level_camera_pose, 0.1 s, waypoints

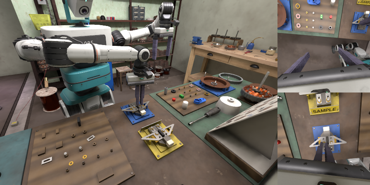R 13 401 558, 0 100 0, -97 0 -25, 10. L 154 226 842, 0 100 0, -74 0 -68, 128. Base. Camera 444, 1 52 85, 100 -2 0
R503600389500600500403500475010 L538556461500600500426500432128 B500500500

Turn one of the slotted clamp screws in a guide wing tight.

R504600389500600500401500516007 L539556460 B499500500
